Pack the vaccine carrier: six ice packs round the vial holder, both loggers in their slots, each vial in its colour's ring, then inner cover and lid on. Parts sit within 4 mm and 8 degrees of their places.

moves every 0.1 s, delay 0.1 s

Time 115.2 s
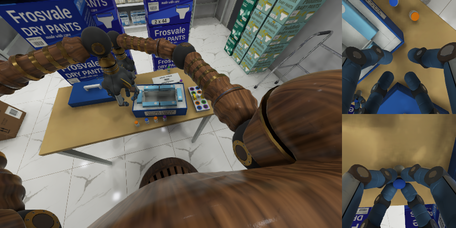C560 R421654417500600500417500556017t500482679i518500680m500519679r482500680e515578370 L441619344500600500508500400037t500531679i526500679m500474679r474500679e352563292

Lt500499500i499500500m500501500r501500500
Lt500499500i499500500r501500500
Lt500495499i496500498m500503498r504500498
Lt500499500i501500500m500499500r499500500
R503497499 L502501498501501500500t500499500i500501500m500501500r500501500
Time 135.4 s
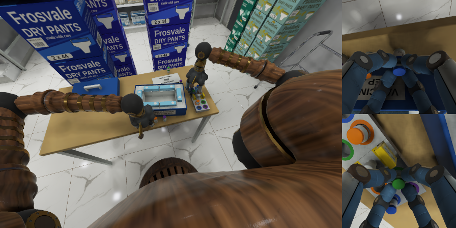C560 R539654388500600497464503593020t500480679i519500679m500520679r480500679e630589340 L460656330498597526435518426018t500518680i518500679m500481680r480500680e359578300

Rt500497500i504500500 Lt500496497i494500496m500508495r506500496
Rm500502500 Lr507500496
Lm500507497
Rm500501500
R500495499 L499494498
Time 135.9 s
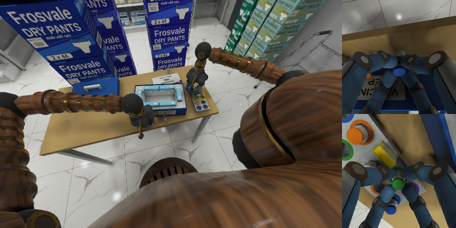C560 R539654388500600497464503593026t500477679i523500679m500522679r477500679e630589340 L460656330498597526435518426016t500518679i517500679m500482679r481500679e359578300

R500490499 L499485499
R498483500500499500500 L502474500e500482504
R496477503500497500500 L505463500
R491475509500494500500 L514459503
R484477517501492500500e483483521 L526464507
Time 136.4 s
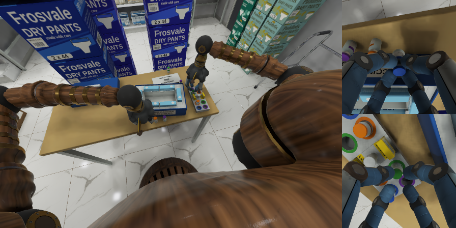C560 R538646390500600497461502592027t500477679i523500679m500523679r477500679e630585341 L462642331498597526435518426016t500518679i517500679m500482679r481500679e360571302

R479481523501491500500e477484525 L537471511
R477486526501491500500e474489525 L543479513
R475490527501491500500e471492525 L546486513
R474494527501491500500e471494523 L547490512e546494528
R476498526502492501500e474496519 L547493512e546495524
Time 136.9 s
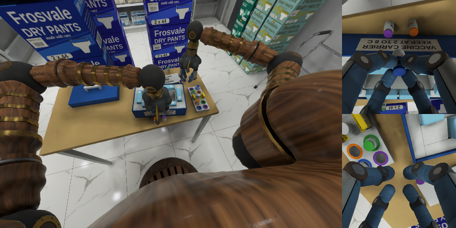C560 R526638404501600498446502584027t500477679i523500679m500523679r477500679e618578353 L485630337497597525435517426016t500518679i517500679m500482679r481500679e380564318

R480504522502493501500 L548495513e545498521
R485510516501493500500 L548496513e546500518
R491515510501494500500 L548498513e545500516
R495516504502496501500 L548500513e545500513
R498512500 L548501513
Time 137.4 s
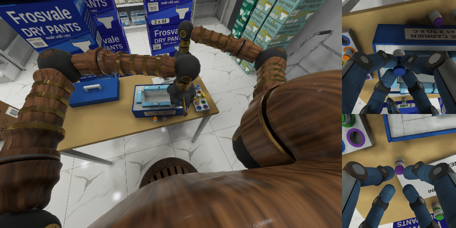C560 R517643414500600499435501576027t500477679i523500679m500523679r477500679e606578361 L512628345497597525435517426016t500518679i517500679m500482679r481500679e408561330

R499507498501500500500 L547504513
L546508513e544505506
L544513512501501499500
L541520511
L531527509
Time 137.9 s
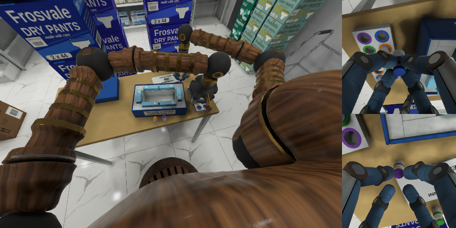C560 R517645414500600500435500576027t500477679i523500679m500523679r477500679e606579360 L538632353497597525435517426016t500518679i517500679m500482679r481500679e434562334

L518531506e517518498
L507529502e507515499
L501522500e501513499
L499513499e499511499
L499503499e499501500
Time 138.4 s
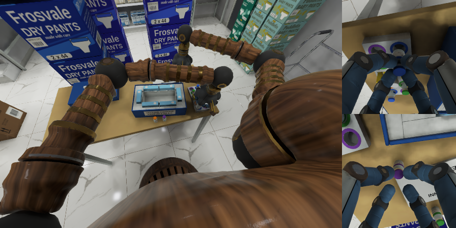C560 R516646414500600500435500576027t500477679i523500679m500523679r477500679e606580360 L546647355497597526435518426016t500518679i517500679m500482679r481500679e444572333

Le499502500
hold
R500498499
hold
R500501499
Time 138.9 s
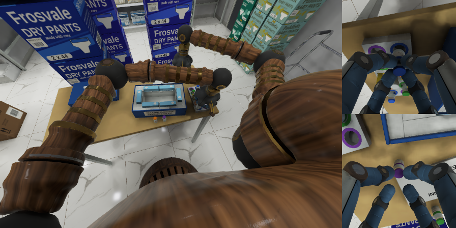C560 R517646414500600500435500576027t500477679i523500679m500523679r477500679e606580360 L546648355498597526435518426016t500518679i517500679m500482679r481500679e444572333

R499509499 L499500500497500501500
R499517499 L499501501495500502500
R500518499 L500502500496500501500
R500515499 L500503499
R499507499 L499504498
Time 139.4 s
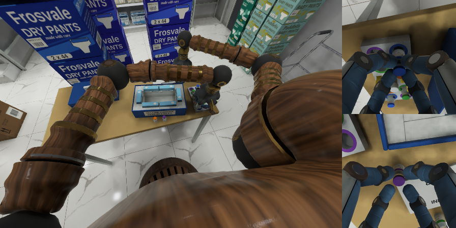C560 R517654414500600500435500576027t500477679i523500679m500523679r477500679e605584360 L546649356496598520434513426016t500518679i517500679m500482679r481500679e445573333

L499505498
L500505499
R500499499 L500505499
L499505499
L499505499
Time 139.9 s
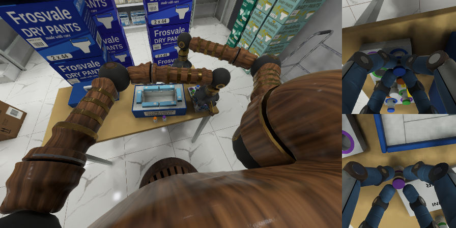C560 R517655414500600500435500576027t500477679i523500679m500523679r477500679e605585360 L546652356496598520434513426016t500518679i517500679m500482679r481500679e445575333

L499505499
L500505498
L500503498
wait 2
Rt500506500i494500500m500495500r506500500 Lt500498499i497500499m500503499r503500499
Lt500501500i499500500m500501500r501500500
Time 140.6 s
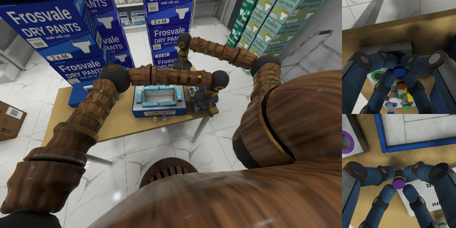C560 R517655414500600500435500576027t500477679i523500679m500523679r477500679e605585360 L546655356496598521434513426016t500517679i517500678m500482679r481500679e445577333

Rt500506500i494500500m500495500r506500500 Li501500500m500499500r499500500
Rt500506499i493500499m500494499r507500499 L499500499t500502500i502500500m500498500r498500500
Rt500503498i495500497m500496498r505500497 Lt500502500i503500500m500497500r498500500
Rt500504497i492500495m500493496r508500495 Lt500503500i503500500m500497500r497500500
Lt500505500i506500500m500495500r496500500
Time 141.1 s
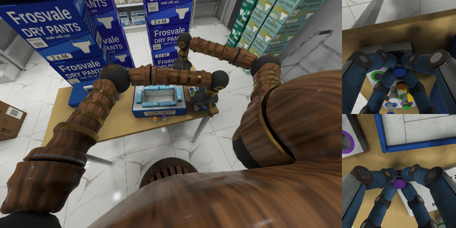C560 R517655414500600500435500576017t500483680i518500680m500519680r482500680e605585360 L546655356496598520434513426021t500520679i519500679m500480679r479500679e445577333

Ri493500496r507500496
Lm500498500
hold
R500496498 L500494499e502493501
R500491498e499494502 L500485499e502490501
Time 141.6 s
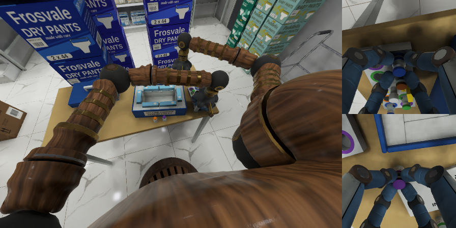C560 R517655414500600500435500576016t500483679i518500679m500518679r482500679e605585360 L546655356496598520434513426030t500525679i525500679m500475679r475500679e445577333

R500485499 L497475497501500500500e497489501
R500479498500499500500 L491467495503500500500e492483502
R502476495 L481468490505500500500e482483502
R506476493500498500500 L469473485506500500500e471485502
R511481489500497500500 L460481481506500500500e463488500
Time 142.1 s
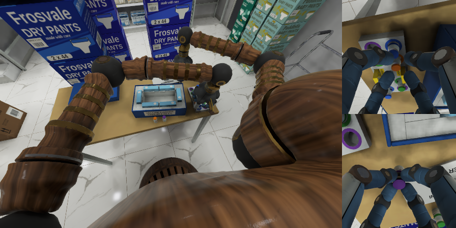C560 R518645413500600500434500575016t500483679i518500679m500518679r482500679e608579359 L540640353497596526434518427030t500525679i525500679m500475679r475500679e436567334

R515488485 L456490479505500501500e461494498
R520493482500498500500 L454494478505500501500e461495496
R524501478499497500500 L454500477506500501500e459496495
R524503479499497499500 L454502478506500501500
R522505481500497499500e519504483 L453504478506500501500
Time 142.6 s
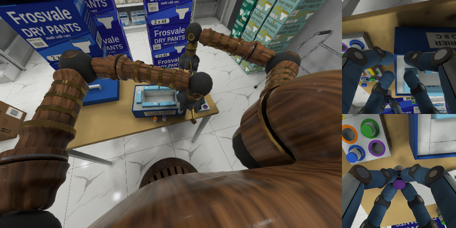C560 R527640405499600500430499572016t500483679i518500679m500518679r482500679e618578353 L518635343497593537434526429030t500525679i525500679m500475679r475500679e418563332

R517506484500498500500e515502485 L453506478505500500500
R513508486499498500500e512504488 L454510478505500501500
R509509490 L460515480505500501500
R505507496 L470519485505500501500
R501505498 L481520490503500501500
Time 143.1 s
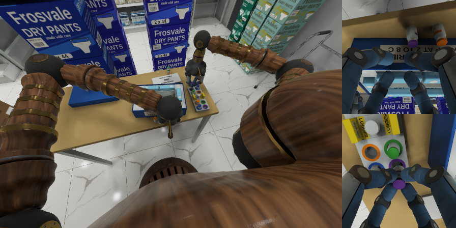C560 R537646398500600500427500569017t500483679i518500679m500518679r482500679e627581345 L492642332497588548434534433030t500525679i525500679m500475679r475500679e395566325

L492517495501500500500
L498511498501500500500
hold
L500500499
hold
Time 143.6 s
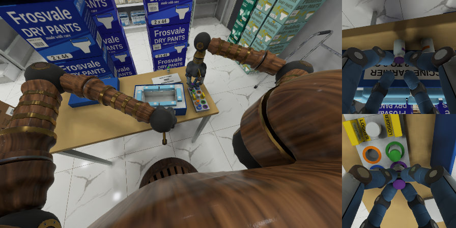C560 R537647397500600499427500569017t500483679i518500679m500518679r482500679e627582345 L489648330497586550433536435030t500525679i525500679m500475679r475500679e393569325

Ri494501497r506499497
R500500499501500500500 L499502500
R500503499502500501500 L499506503500502500500
R500505499 L499508505500503500500
R500506499 L498509506500503500500e494499497
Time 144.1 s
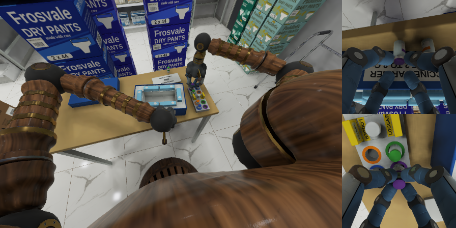C560 R537648398499600501427499569017t500483679i518500679m500518679r482500679e627582344 L489650331497587550432535435030t500525679i525500679m500475679r475500679e393570324

R500506499501500500500 L498511506500503500500
R500505499 L498511505500503500500
R500504499 L499509503500503500500
R500505499 L499507501
R499505499 L500504500r499499500
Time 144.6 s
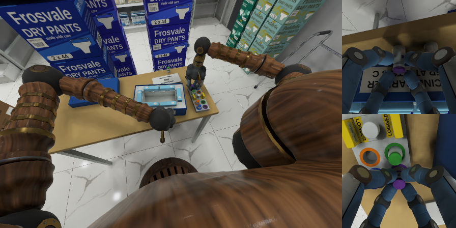C560 R537652398499600502427498569017t500483679i518500679m500518679r482500679e628585343 L488656334500587550429535439030t500525679i525500679m500475679r476501679e390571323

R499505499
R499503499
R500501499 L499500499
Lr498498500
hold
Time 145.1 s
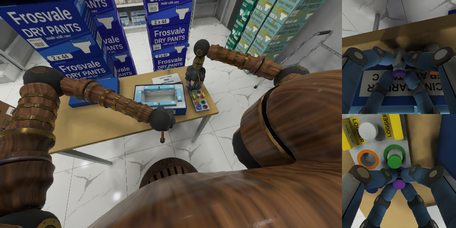C560 R537654398499600502427498569016t500483679i518500679m500518679r482500679e627586343 L488657335500587550429535439030t500525679i525500679m500475679r476500678e390572323

Lr498499501
hold
hold
hold
hold
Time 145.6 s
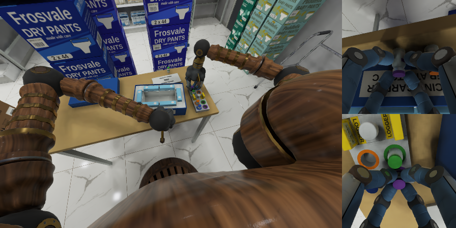C560 R537654398499600502427498569016t500483679i518500679m500518679r482500679e627586343 L488657335500587550429535439030t500525679i525500679m500475679r475500679e390572323

Rt500503499i496500498m500496498r504500498 Lt500496500i496500500m500505500r504500500
Rt500501500i499500500m500499500r501500500 Lt500494500i495500500m500506500r505500500
Rt500499500i501500500m500501500r499500500 Li495500500m500506500r506500500
Rt500498500i502500500m500501500r499500500 Lt500497500i495500500m500507499r506500500
Rt500498499m500502499r498500499 Lt500498499i499500499m500503498r502500499
Rt500497500i503500500m500503500r497500500 Lt500495497i495500497m500508496r506500496
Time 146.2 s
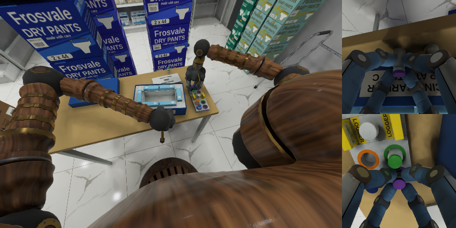C560 R537654398499600502427498569019t500481679i519500679m500520679r481500680e627586343 L488657335500587550429535439021t500520680i521500679m500480680r479500680e390572323

Rt500496500i504500500m500504500r496500500 Li494500496m500508495r507500495
Rt500497500m500502500 Lt500495497r506500497
Rm500501500
Lm500506498
R499497498 L500496499
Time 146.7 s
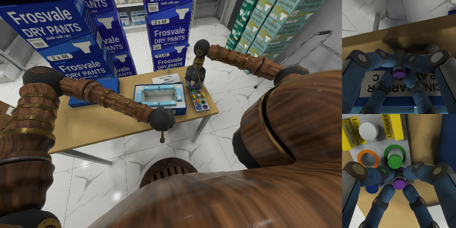C560 R537655398499600502427498569027t500477679i523500679m500523679r477500679e627586343 L488657335500587550429535439019t500520679i520500678m500481679r481500678e390572323

R499492498 L500487499
R499486499 L500475499e497485500
R500478499 L503462500e500474502
R501472499e499485505 L509455502e506472505
R502467500e499479505 L521457505e518477508
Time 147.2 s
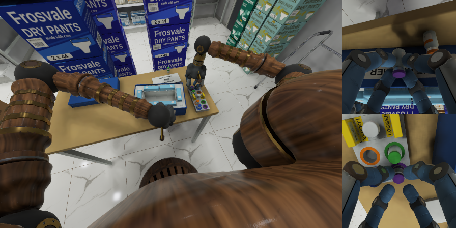C560 R537648398499600502427498569027t500477679i523500679m500523679r477500679e628583343 L489646335500587550429535439019t500520679i520500678m500481679r481500679e390564323

R503463501499500500500e499479504 L533464510e530481511
R507465501e500482503 L542477513e540490515
R511466503e503481501 L548486516e546496516
R515469505 L550494516e546500513
R519472506 L550498515e547502510
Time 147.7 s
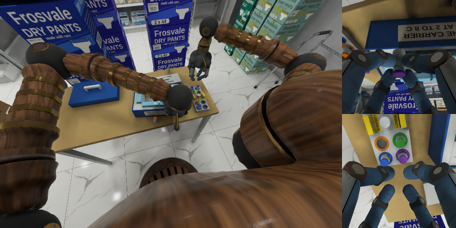C560 R541630399499600501427499569027t500477679i523500679m500523679r477500679e629572344 L508630341500587549429534439019t500520679i520500678m500481679r481500679e408556330

R520478506499500499500 L549502515e546506508
R519484506 L549505515e544509506
R516489505e506482494 L549508515i495501498m499506497e545508503
R513495503e506479494 L548512515e545510501
R508500501e503490497 L546515515e544514500
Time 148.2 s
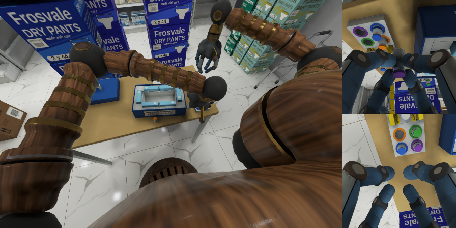C560 R551619403500600500427500569027t500477679i523500679m500523679r477500679e633563340 L536631351499587549429534439019t500520679i520500678m500481679r481500679e435558334

R503502500 L542520513e539514498
R500504499 L531528509e529519496
L519528506e519518497
L507523502
L500518499
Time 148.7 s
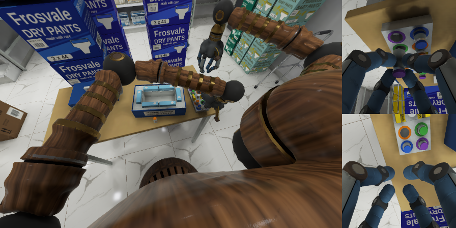C560 R553621404500600500427500569027t500477679i523500679m500523679r477500679e634561339 L556645357499587549429534439019t500520679i520501679m500481679r481500679e454566332

L499507499
L499502499
hold
hold
L499499499497500499500
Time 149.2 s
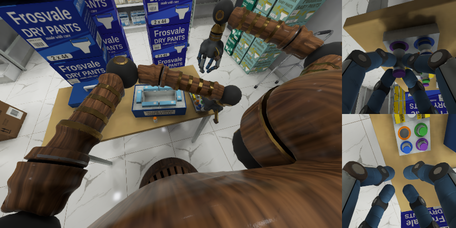C560 R553620404500600500427500569027t500477679i523500679m500523679r477500679e634561339 L557649358500587550429535439019t500520679i520501679m500481679r481500679e455569332

L499500500494500499500i494501497r504499498
L499500500493500500500
L499501499493500500500
L499501499
L499501500499500500500
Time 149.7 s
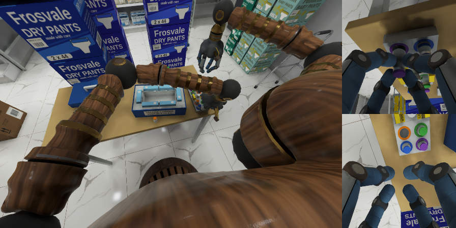C560 R553620404500600500427500569027t500477679i523500679m500523679r477500679e634561339 L557650357501591541429529436019t500520679i520501679m500481679r481500679e453571332

L499503499
L500505499
L500505499
L499505499
L499505498
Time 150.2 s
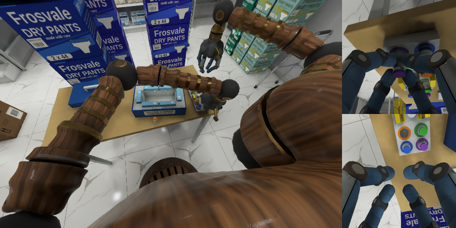C560 R553620404500600500427500569027t500477679i523500679m500523679r477500679e634561339 L557652358500592540429528436019t500520679i520501679m500481679r481500679e453572332

L499505498e501500500
L500505499e501500500
L500504499
L499502499
hold
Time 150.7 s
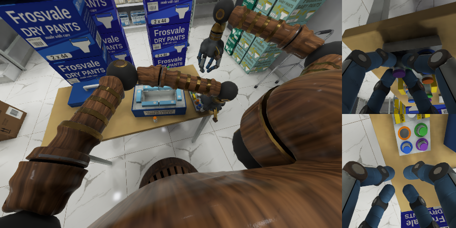C560 R553619404500600500427500569027t500477679i523500679m500523679r477500679e634560339 L557655358500592540429528436019t500520679i520501679m500481679r481500679e453572332

hold
Lt501497499i495501498m499505498r503500499
Lt500499499i498500499m500502499r501500499
Lt500501500i501500500m500499500r499500500
Lt500502500m500499500r499500500
Li502500500m500499500r498500500
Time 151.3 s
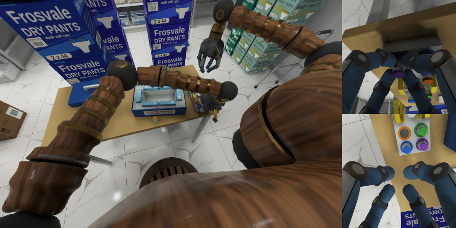C560 R553619404500600500427500569027t500477679i523500679m500523679r477500679e634560339 L557655358500592540429528436021t500520678i521500679m500480680r480500679e453572332

Lt500503501i503501500m500498500r497500500
Lt500507501i506501500m500494499r495500500
Lt500508501i507500500m500494499
Lt500509501m500496499
Lt500508502i505500501m500499500
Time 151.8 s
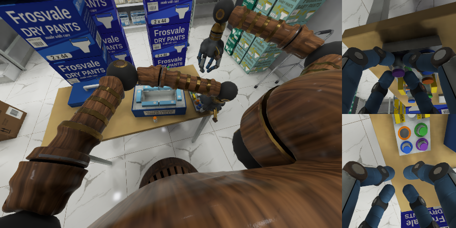C560 R553619404500600500427500569027t500477679i523500679m500523679r477500679e634560339 L557655358500592540429528436029t500523677i525500678m500475679r475500679e453572332

R499499499 L500499498i504500501
R494501503500499500500 L499492498t500503501i501500500m500502499r501500499
R487503509 L497484498499500500500t500498499i495500498m500506497r506500497
R478506516500498500500e482501520 L488474495497500500500
R471509521 L478469491495500500500
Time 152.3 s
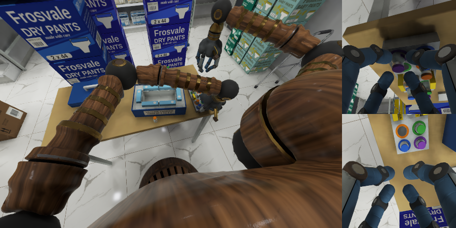C560 R550620406500600500427500568027t500477679i523500679m500523679r477500679e631561342 L556651357500592539429528436033t500528678i527500678m500475678r476500678e452571333

R467511524501498500500 L469470487494501500500t500503502i503500502m500497502r496500502
R466512525501497500500 L463474484493501500500t500501500i500500501m500500501r500500501e466490502
R466511526501497500500 L460477483493500501500t500501501i502500502m500496502r495500502e462488501
R466511525501497500500 L459479482493500501500i499500500m499500500r499500500e462490500
R466512526501497500500e464507523 L458482482492501501500t500498499i496500498m500503498r503500498
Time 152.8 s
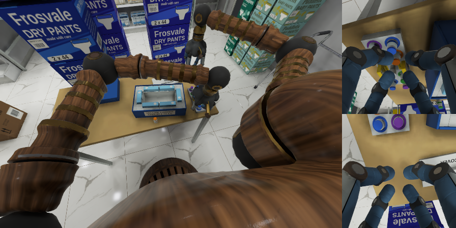C560 R533628420500600499423500564027t500477679i523500679m500523679r477500679e615564356 L539638350501596529428521434030t500527678i525500678m500477678r477500678e435565334

R466510527501497500500e462502522 L457481483492501501500t500501500i499500500m500499500r499500500
R466511525501498500500e460505521 L457482481493500501500t500498500i496500499m500503499r503500499
R466513525501498500500e459509519 L457484481493500501500t500498500i497500499
R466512526502497500500e457506518 L457483482492501501500m500503499
R466513526502497500500e456505516 L457485482492501501500t500501501i505500502m500495502r495500502
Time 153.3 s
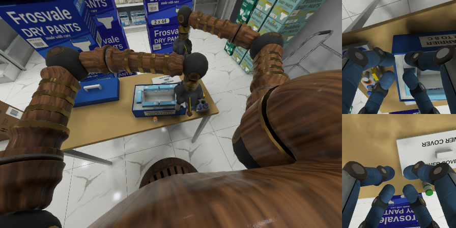C560 R515635435500600498420501560027t500477679i523500679m500523679r477500679e594567368 L516628340501599517427512433027t500525678i522500677m500479677r479500677e412560331

R467513525502497500500 L457485482493500501500i505500502
R469512524 L458486482493500501500
R473512520501498501500 L463488483493501501500
R478511516501498501500 L469492486494501501500
R486510510 L479498491496500501500
